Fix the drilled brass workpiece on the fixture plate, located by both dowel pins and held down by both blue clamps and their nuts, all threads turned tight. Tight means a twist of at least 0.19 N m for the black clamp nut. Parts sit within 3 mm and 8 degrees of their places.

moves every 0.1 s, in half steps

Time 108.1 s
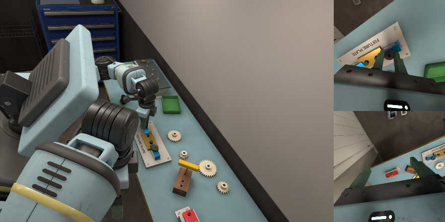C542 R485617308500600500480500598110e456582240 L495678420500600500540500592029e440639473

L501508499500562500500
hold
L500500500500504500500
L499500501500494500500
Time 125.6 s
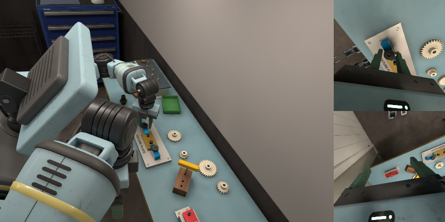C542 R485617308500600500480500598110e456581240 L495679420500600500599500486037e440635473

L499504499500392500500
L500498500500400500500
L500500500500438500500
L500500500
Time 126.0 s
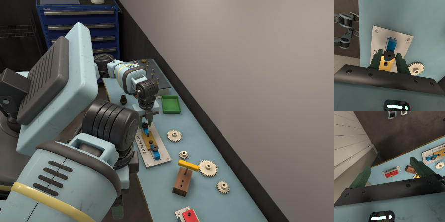C542 R485617308500600500480500598110e456581240 L495679420500600500590500543037e440636473

hold
L500500500500500500484
hold
hold
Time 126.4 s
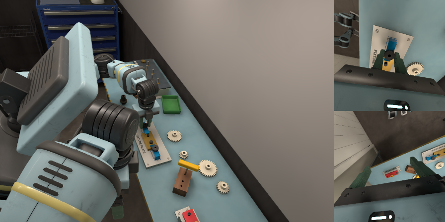C542 R485617308500600500480500598110e456581240 L495679420500600500590500543027e440636473

hold
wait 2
L500500500500546500500
L500500500500592500500
L500500500500606500500
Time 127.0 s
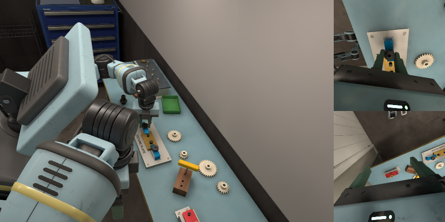C542 R485617308500600500480500598110e456581240 L495679420500600500599500510027e440637473

L500500500500606500500
L500500500500608500500e500498500
L500500500500608500500
L500500500500608500500
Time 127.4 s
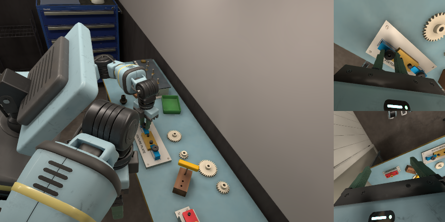C542 R485617308500600500480500598110e456581240 L495679420500600500568500427027e440637473

L500500500500608500500
L500500500500608500500
L500500500500608500500e500496500
L500500500500608500500
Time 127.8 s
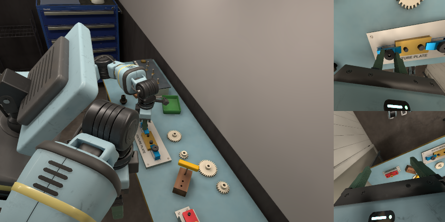C542 R485617308500600500480500598110e456581240 L495679420500600500493500400027e440638473

L500500500500608500500
L500500500500608500500
L500500500500608500500
L500500500500608500500e500498500
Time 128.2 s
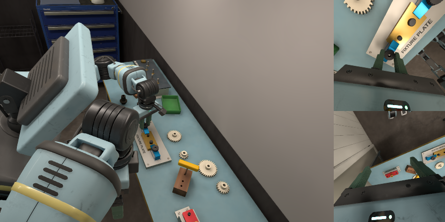C542 R485617308500600500480500598110e456581240 L495679421500600500422500437027e440639473

L500500500500608500500
L500500500500608500500
L500500500500608500500
L500500500500606500500
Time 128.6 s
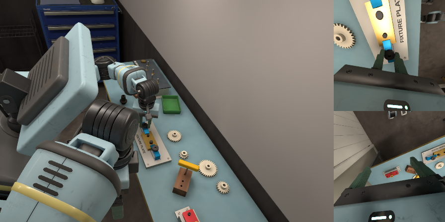C542 R485617308500600500480500598110e456581240 L495679421500600500401500514027e440639472

L500500500500608500500e499496501
L500500500500608500500
L500500500500608500500
L500500500500608500500
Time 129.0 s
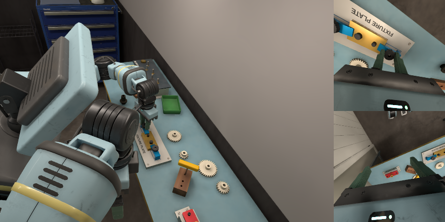C542 R485617308500600500480500598110e456581240 L495679421500600501443500582027e440639472

L500500500500608500500
L500500500500608500500e499498501
L500500500500608500500
L500500500500608500500
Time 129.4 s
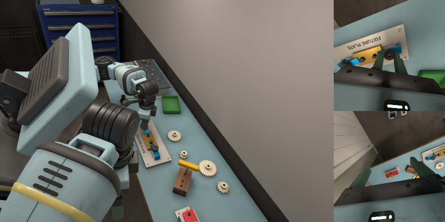C542 R485617308500600500480500598110e456581240 L495679420500600500521499598027e440639472

L500500500500600500510
L500500500500562500500
L500500500500522500500
hold
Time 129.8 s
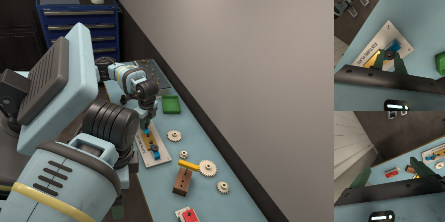C542 R485617308500600500480500598110e456581240 L495679420500600500557499582027e440640472

hold
hold
L500500500500492500500
L500500500500456500500e499494501
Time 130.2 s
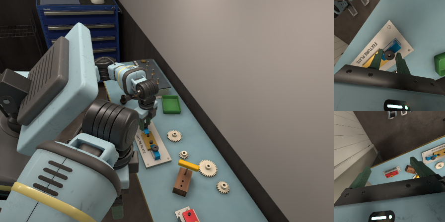C542 R485617308500600500480500598110e456581240 L495679420500600500551499586037e440640472

L500500500500418500500
L500500500500400500500
L500500500500398500500
L500500500500396500500
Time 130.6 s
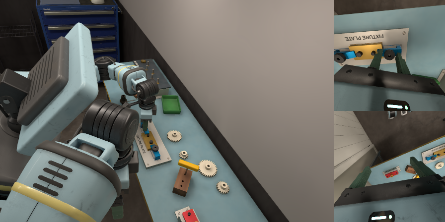C542 R485617308500600500480500598110e456581240 L495679420500600501479499598037e440639472

L500500500500396500500e499494501
L500500500500398500500
L500500500500398500500
L500500500500396500500
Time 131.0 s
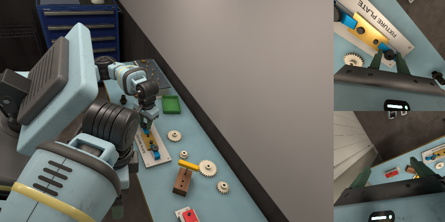C542 R485617308500600500480500598110e456581240 L495679420500600501416500554037e440639472

L500498500500396500500
L500498500499398499500e497496503
L500500500499398499500
L499500501500396500500
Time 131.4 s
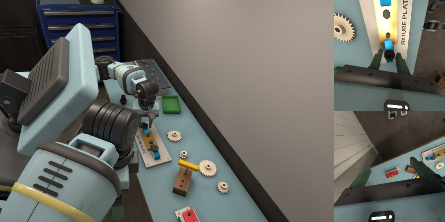C542 R485617308500600500480500598110e456582240 L495679421500600500402500479037e440639473

L500500500500398500500
L500500500500398500500e500494500
L499500499500398500500
L500500500500396500500
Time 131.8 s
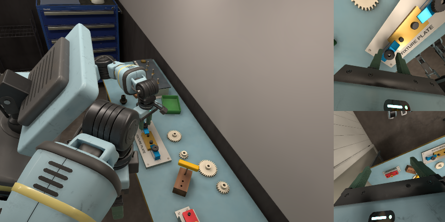C542 R485617308500600500480500598110e456582240 L495679420500600500446500416037e440638473

L500500500500396500500
L500500500500398500500e500496500
L500500500500398500500
L500500500500396500500
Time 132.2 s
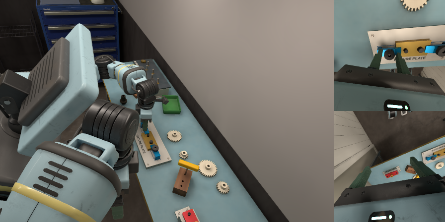C542 R485617308500600500480500598110e456582240 L495679420500600500521500402037e440638473

L500500500500396500500
L500500500500396500500e500494500
L500500500500406500500
L500498500500442500500
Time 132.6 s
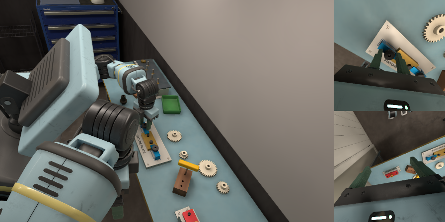C542 R485617308500600500480500598110e456582240 L495679420500600500580500440037e440637473

L500500500500480500500
L500500500500496500500
L500500500500500500485
hold
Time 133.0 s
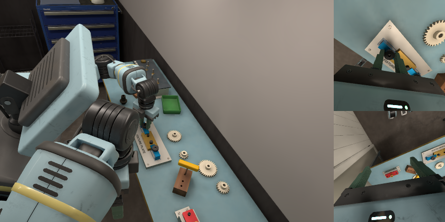C542 R485617308500600500480500598110e456582240 L495679420500600500583500444027e440637473

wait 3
L500500500500500500494
hold
hold
L500500500500544500500
L500500500500590500500
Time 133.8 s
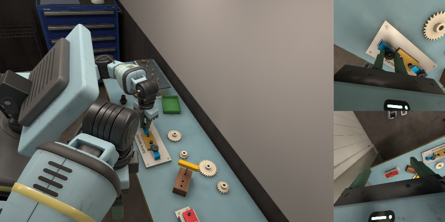C542 R485617308500600500480500598110e456582240 L495679420500600500567500426027e440637473

L500500500500604500500
L500500500500604500500
L500500500500606500500e501498499
L500500500500606500500
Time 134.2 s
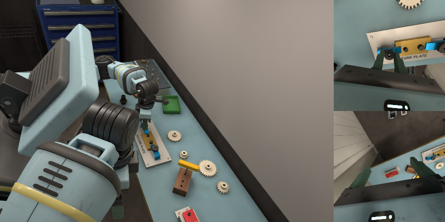C542 R485617308500600500480500598110e456582240 L495679420500600500494500400027e440638473

L500500500500606500500
L500500500500606500500
L500500500500604500500
L500500500500604500500e500496500
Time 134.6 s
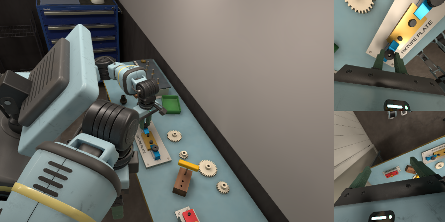C542 R485617308500600500480500598110e456582240 L495679420500600500424500435027e440639473

L500500500500606500500
L500500500500606500500
L500500500500606500500
L500500500500606500500
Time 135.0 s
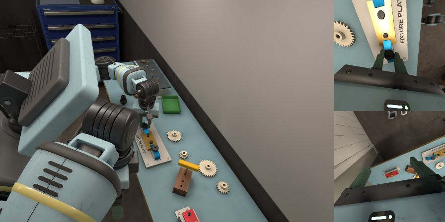C542 R485617308500600500480500598110e456582240 L495679420500600500401500510027e440639472

L500500500500606500500e499498501
L500500500500604500500
L500500500500604500500
L500500500500602500490
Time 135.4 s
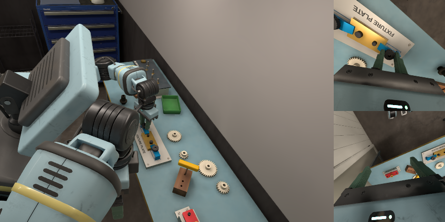C542 R485617308500600500480500598110e456582240 L495679420500600501430499572027e440639472

L500500500500582500500
L500500500500558500500
L500500500500548500500
L500500500499546501500e497494503
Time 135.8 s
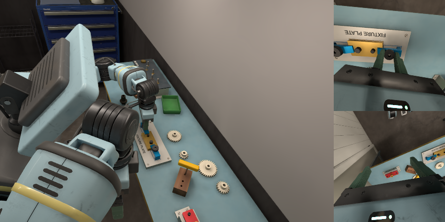C542 R485617308500600500480500598110e456582240 L495679420500600501478499598027e441640472

L500500500499546501500
L500500500500544500500
L500500500499528499500
hold
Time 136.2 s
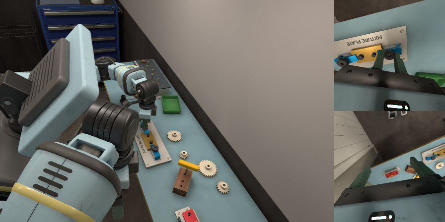C542 R485617308500600500480500598110e456582240 L495679420500600500501500600027e440640472

L500500500500504500500
hold
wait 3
L500500500500502500514
hold
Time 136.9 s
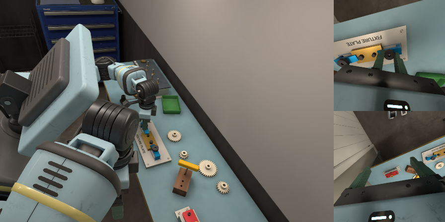C542 R485617308500600500480500598110e456582240 L495679420500600500502500600034e440640472

hold
hold
hold
hold
L500484500
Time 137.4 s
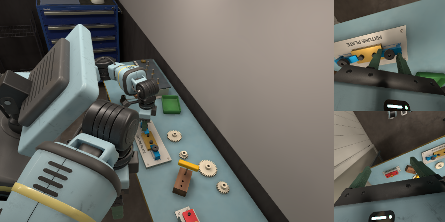C542 R485617308500600500480500598110e456582240 L495679420500600500503500600041e440640472

L497464500
L493446498497500497500e496466501
L487434495495500494540e484452509
L473430492490500490540e473460517
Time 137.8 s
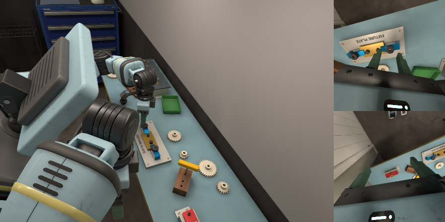C542 R485617308500600500480500598110e456581240 L493666420504600497503503600049e439632473

L462432489486500488540e465478524
L461436487485500487540e460480524
L465448489488500487539e468488519
L478464494492500491500e478494512
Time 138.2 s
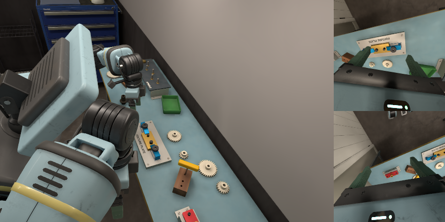C542 R485617308500600500480500598110e456582240 L484653417514598487504512599107e431628478

L489480497494500497500
L494492497497500500500
hold
hold
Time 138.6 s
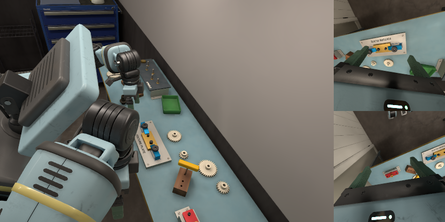C542 R485617308500600500480500598110e456582240 L483651417515598486504514599110e430628479

hold
hold
hold
hold
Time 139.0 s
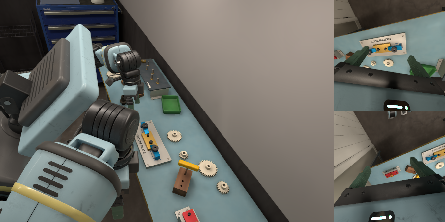C542 R485617308500600500480500598110e456582240 L484651417514598486504514599110e430628479

hold
hold
hold
hold
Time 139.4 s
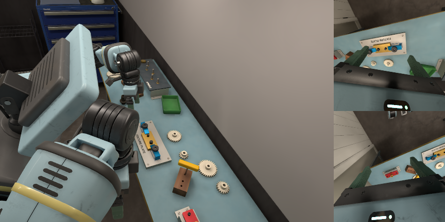C542 R485617308500600500480500598110e456582240 L484651417514598486504514599110e430628479

done
